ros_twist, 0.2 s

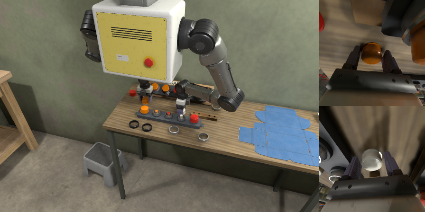R 305 -111 22, 0 0 -100, 100 1 0, 61. L 344 149 22, 0 0 -100, 0 -100 0, 58. Base. Camera -797 -351 914, 75 26 -61, 32 -95 -1

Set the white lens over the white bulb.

right_twist: {linear: {x: 0.000, y: 0.000, z: 0.000}, angular: {x: 0.00, y: 0.00, z: 0.00}}
right_gripper: {position: 0.043}
left_twist: {linear: {x: 0.000, y: 0.000, z: 0.000}, angular: {x: 0.00, y: 0.00, z: 0.00}}
left_gripper: {position: 0.043}
cmd_vel: {linear: {x: 0.000, y: 0.000}, angular: {z: 0.00}}
